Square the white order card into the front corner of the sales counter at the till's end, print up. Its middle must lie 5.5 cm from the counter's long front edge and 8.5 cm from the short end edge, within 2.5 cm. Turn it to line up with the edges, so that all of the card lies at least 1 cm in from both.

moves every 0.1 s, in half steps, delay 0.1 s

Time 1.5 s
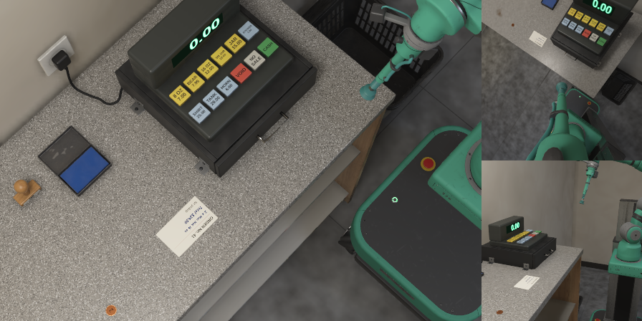C571 R553863407468594489500512599040e667818392

hold
R490504496508498499500
R473512487519498499500
R457518479521496504500
R446522475515494511500
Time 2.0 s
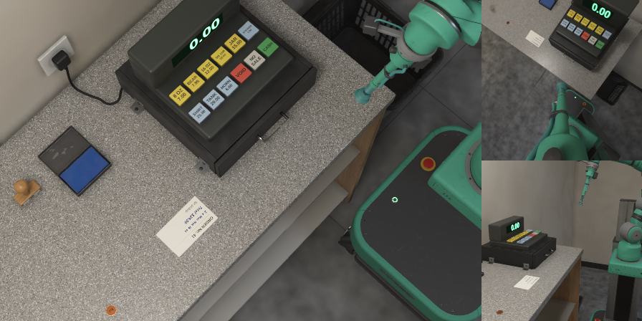C571 R550865405468595497499502600040e666817394

R438528471508492518500
R432536467503492527500
R427538465500492532500
R426538463499492533500
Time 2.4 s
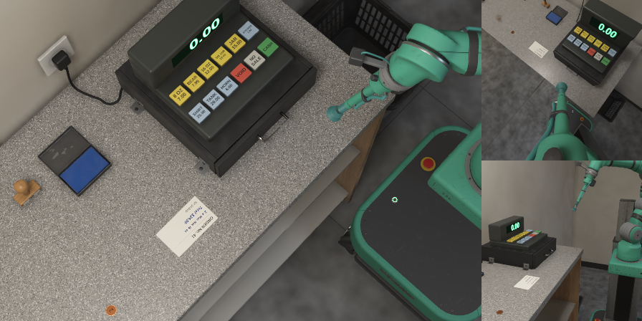C571 R535873398454589501494496600040e665818398

R425542464497490534500
R425544466497490536500
R425544466499492533500
R425548464499492529500
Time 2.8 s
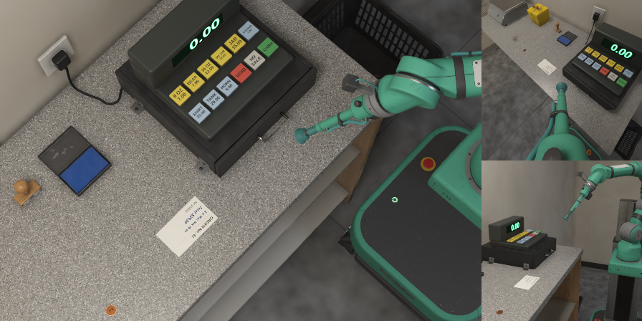C571 R521881391436577497489495599040e666820399

R423550465499492524500
R425552464500492520500
R425552464500492515500
R427552465500492511500
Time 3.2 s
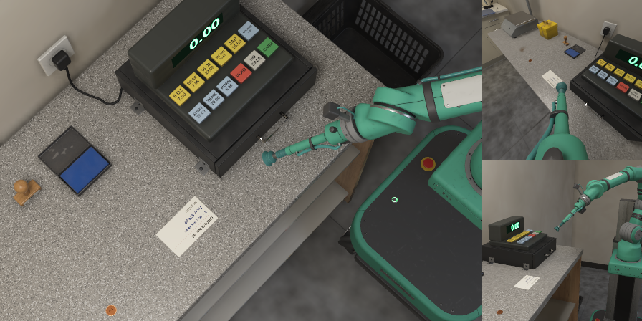C571 R502894382424564492483492598040e655821399

R427554465501492508500
R427556465502492506500
R430558466503494503500
R432558466504494500500
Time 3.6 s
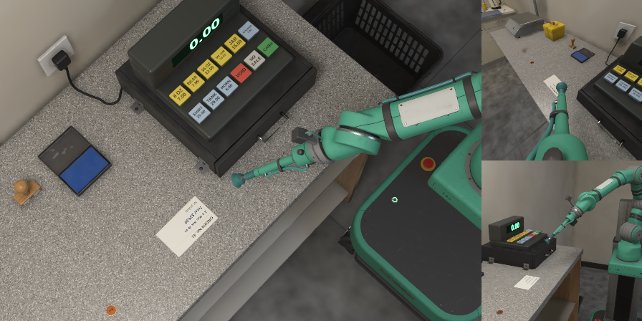C571 R486906375422561489478490597040e636822397

R437556468504492494500
R443552472505492485500
R451548475506494478500
R456548477508494473500e413530484
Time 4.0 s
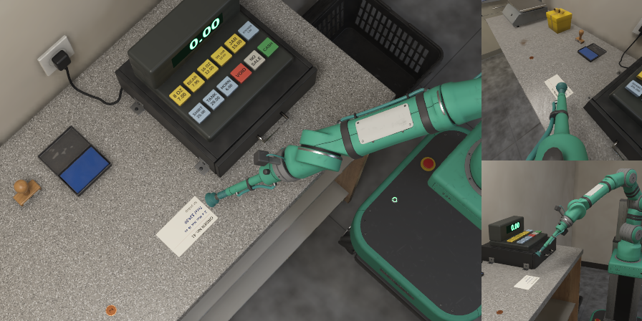C571 R472919368428568487472488595040e616826393

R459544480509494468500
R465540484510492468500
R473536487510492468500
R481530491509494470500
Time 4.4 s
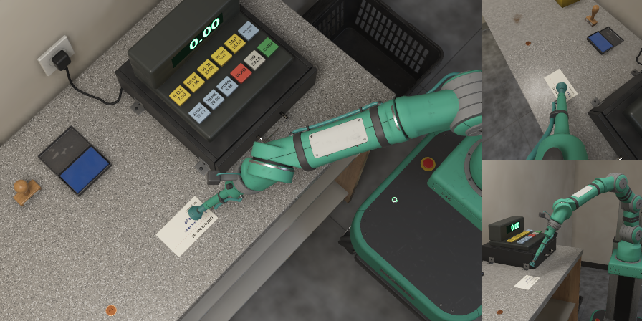C571 R464928364445583489465489593040e596834389

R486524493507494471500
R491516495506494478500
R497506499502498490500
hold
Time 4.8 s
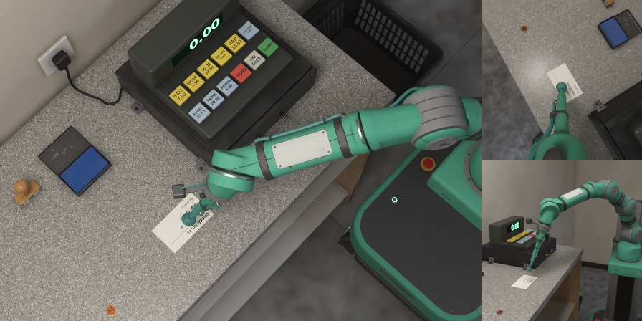C571 R460934362465593493458491591040e581842385

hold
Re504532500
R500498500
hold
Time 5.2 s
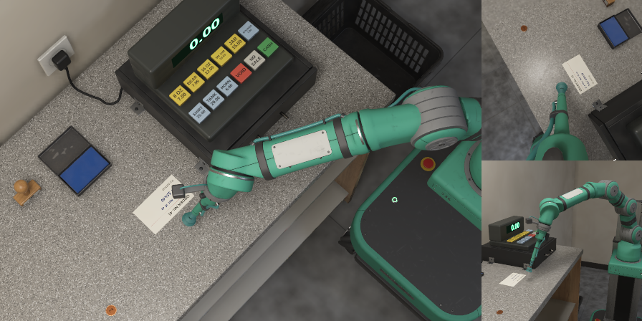C571 R461934362465593493459491591040e580843385

R499498503
R485500521502500499500
R472504542503500497500
R464512554502500495500
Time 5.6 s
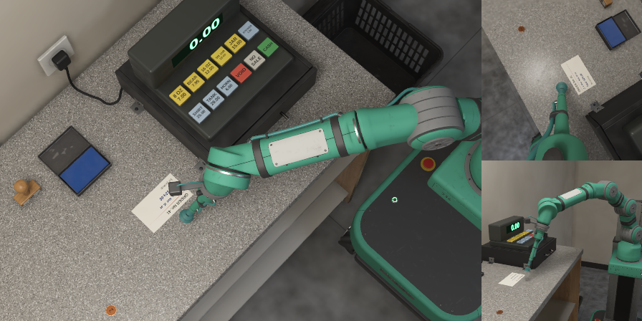C571 R458934365465594494459491591040e579843386

R460514555503500497500
R464514549505500496500
R473512539
R486508523502502499500
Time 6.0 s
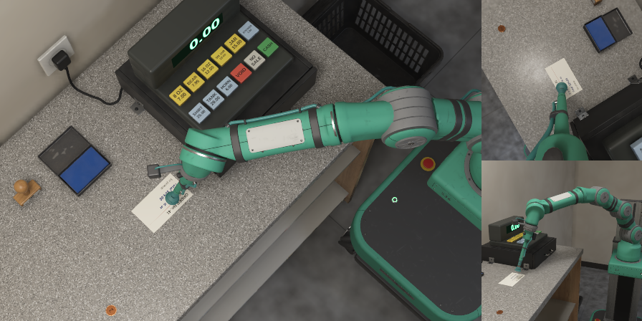C571 R450937376469595496458490590040e569851389

hold
hold
R502498499
R502500499502500499500
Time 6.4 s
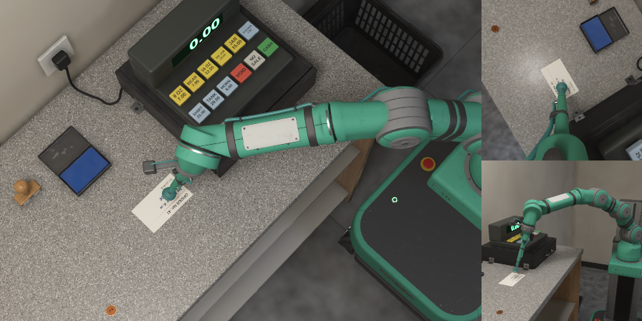C571 R449938378469595497459490591040e567854390

R503512501502500488500
R503524501502500480500
R502528504502500480500
R503518501502500484500
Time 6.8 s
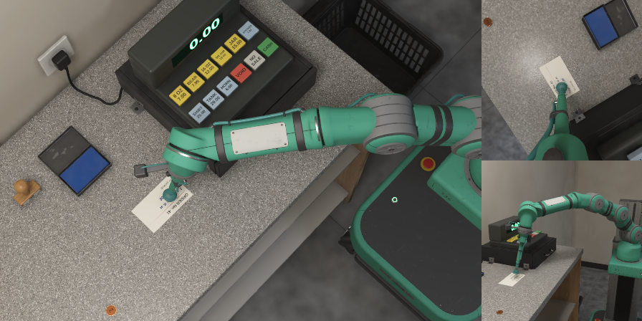C571 R449942379479598499458492590040e562860389

R503512501501500487500
R502514499501498487500
R503516501500500489500
R503518501
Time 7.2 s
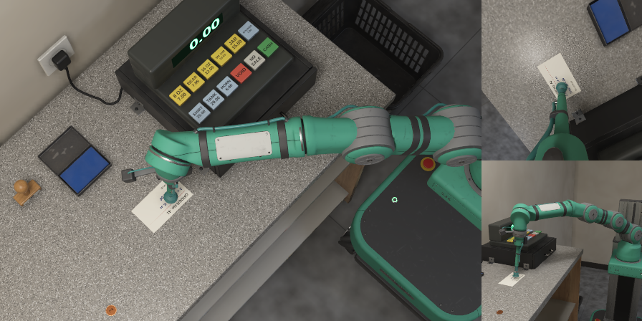C571 R449945379489599499457496590040e553873389

R503512501
hold
hold
R502500499500500500460
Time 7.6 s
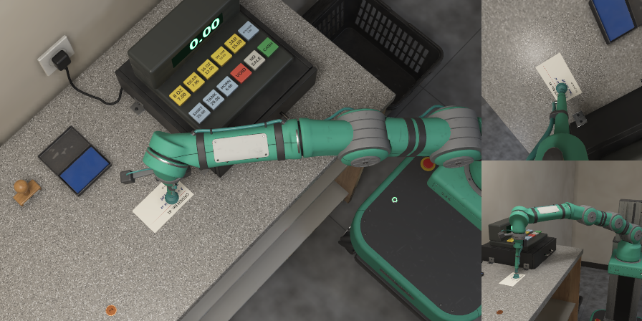C571 R449948379491600499457497590040e552877389

hold
hold
hold
hold
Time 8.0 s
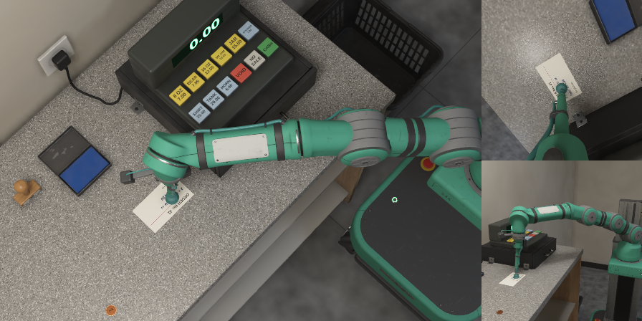C571 R449949379491600499457497590000e552877389

hold
R502496499
R504488498
R507480495
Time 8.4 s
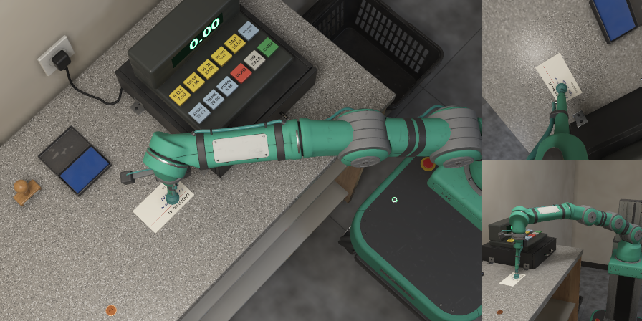C571 R449948378491600499457497590000e552877389

R511478491500500504500
R515480485500500506500
R519480483499500509500
R519486483499500509500
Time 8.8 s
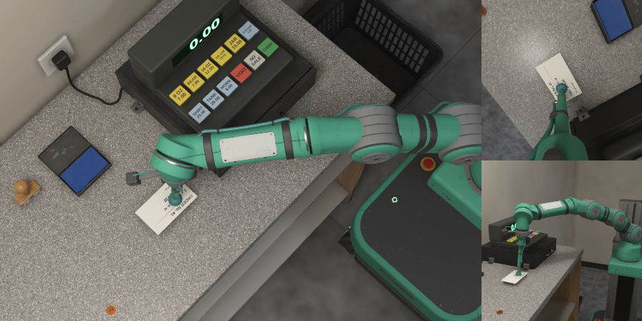C571 R452944376488599499457496590000e556869388

R522482480498500510500
R526482474497498514500
R530478473496500517500
R533478471496500517500
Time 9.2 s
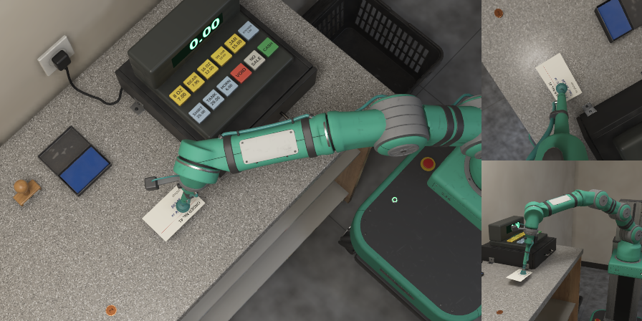C571 R457941371478598497457493590000e566855387

R535476470494500518500
R537472469493500520500
R540470471494500522500
R541472474495498524500
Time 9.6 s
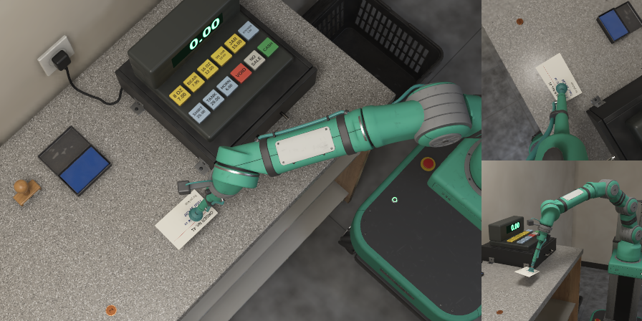C571 R465936364464593493459491591000e582842387

R534476482494498522500
R518486492
hold
R497500499500500500500
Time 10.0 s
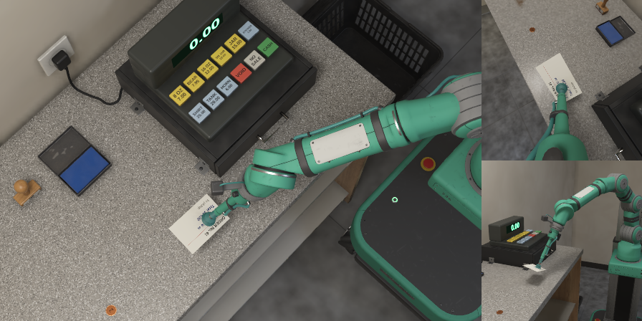C571 R471932361453587490460488591000e596834388

hold
hold
hold
R517494504496500512500
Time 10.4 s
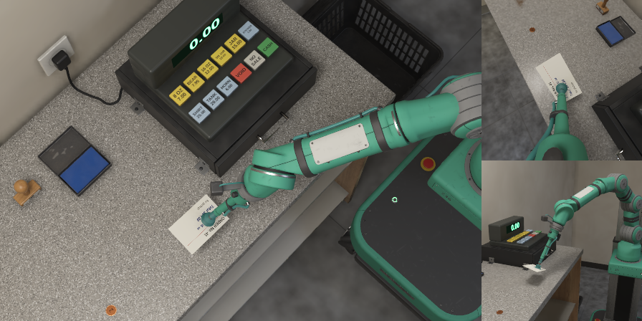C571 R471932361452587490460488591000e596834388

R533488506495500524500
R543482510494500528500
R546486516496500528500
R548488521495502526500
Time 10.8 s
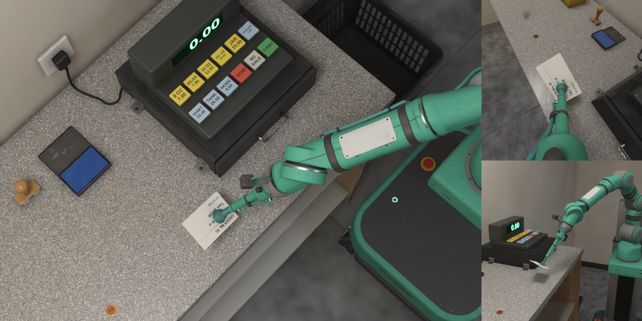C571 R477930362440579487461485591000e608830390

R549488525498502520500e569484515
R546490528501500517500e562488513
R545492531500500515500
R547492535500502511500
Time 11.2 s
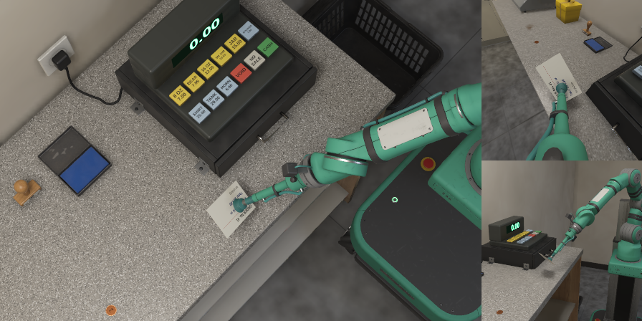C571 R488927368427567486465481592000e624827394

R549494540502502506500
R551496544505502502500
R555496549506504498500
R563496558508504492500
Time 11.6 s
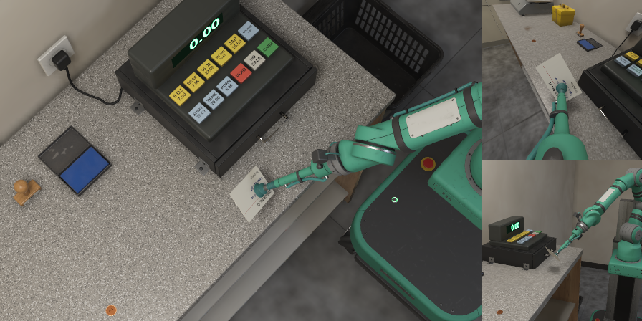C571 R501926377423563489468477592000e637826397

R571496566510504487500
R573498572511504480500
R573502576513504475500
R571504577513506469500
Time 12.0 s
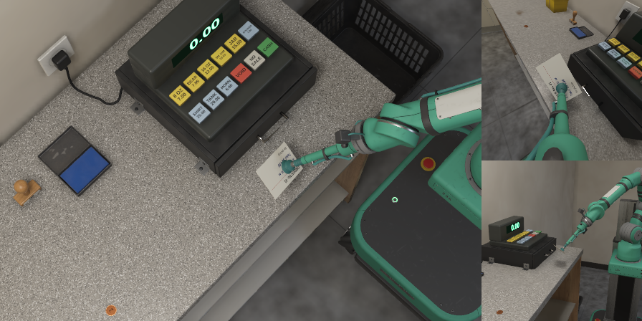C571 R514925389428569495468474591000e653824398

R571506577511506465500
R571508577510504466500
R570508575510504468500
R568512576509504470500
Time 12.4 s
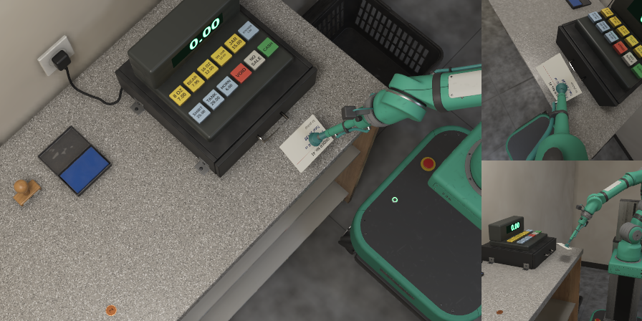C571 R533927408447585503464474590000e660822396

R568516576508504473500
R566518575507504475500
R561522570507502480500
R554526562507502486500
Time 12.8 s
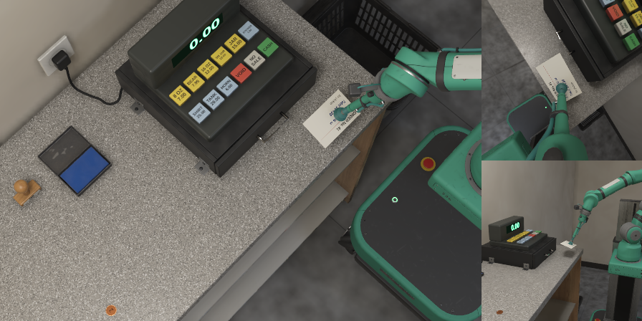C571 R548930424464593508462477589000e660821393

R548528554507502491500
R543532547505502491500
R534536540500502489500
R526538531493500483500
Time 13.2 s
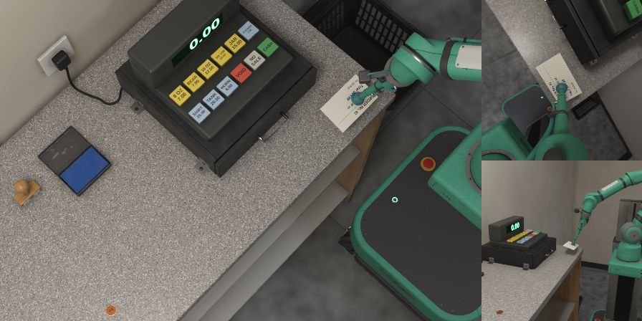C571 R558937436471595512461477589000e659821391

R518536523488500477500
R511534515484500472500
R505530507484500476500
R501522502490500487500
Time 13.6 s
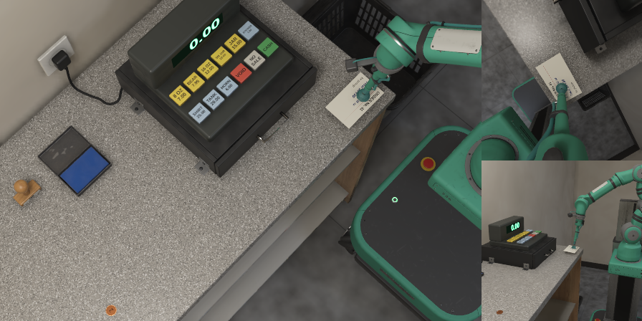C571 R562945440488599501458494591000e645820397

R502514499
R500508500
R499504498501500502530
Re484476509
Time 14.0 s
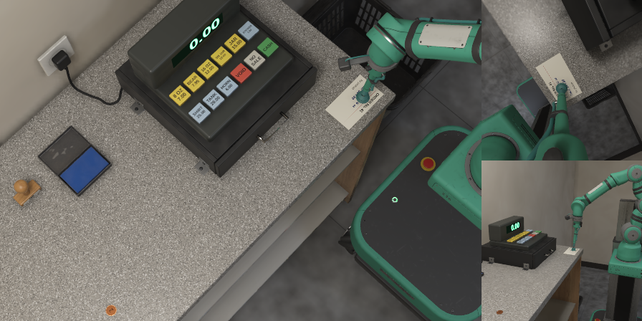C571 R562948440491600499458497591000e639820401

Re482476510
hold
R500500500
Re483476511
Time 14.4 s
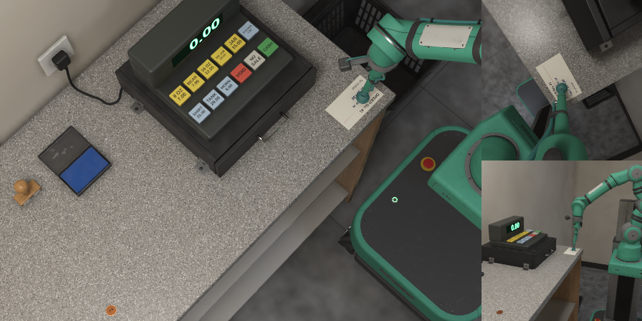C571 R562948440491600499458497591040e639820400

Re483476511
Re483476511
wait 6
R500486500
R500470500
R498452501505500507500
R497438499509500511500
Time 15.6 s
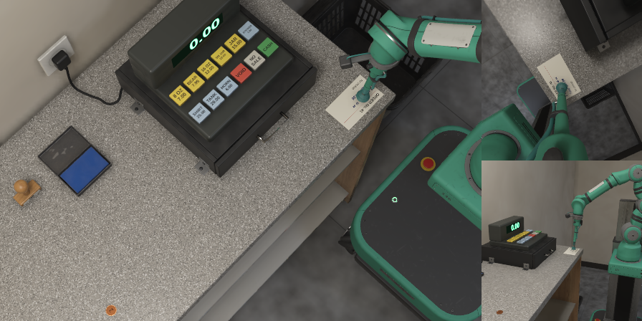C571 R562944440490600499458497591040e641820400

R501428497512500512500
R502426499512500512500
R500426500510500513500
R498430501510502513500
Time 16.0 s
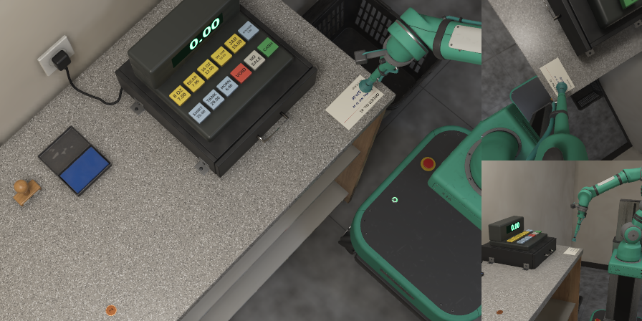C571 R562930440481598507459486590040e655819392

R498444501510502513500
R499460498510500513500
R499478498
R500492500503500501500
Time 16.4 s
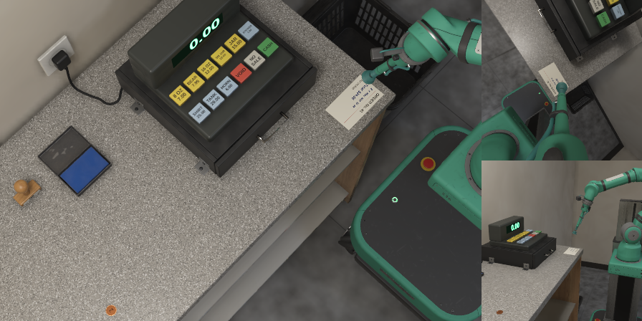C571 R562918440471595515461474589040e667821386

hold
hold
R497500499
hold
hold
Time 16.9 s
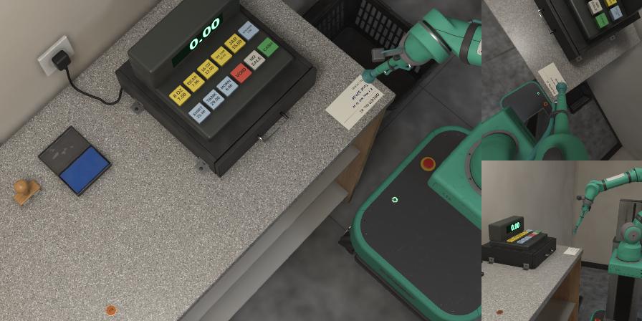C571 R562917440470594516462473588040e668822385

hold
hold
hold
hold
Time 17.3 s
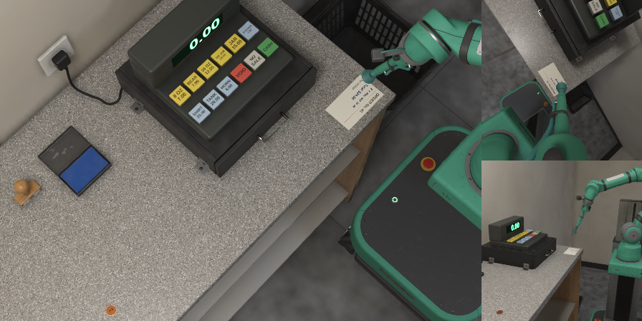C571 R562917440470594516462473588040e668822385

hold
hold
hold
hold
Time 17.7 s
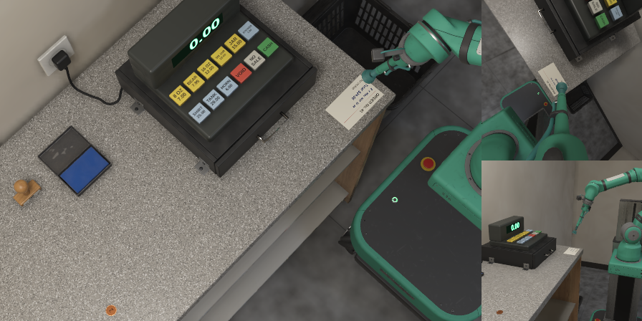C571 R562917440470594516462473588040e668822385

done
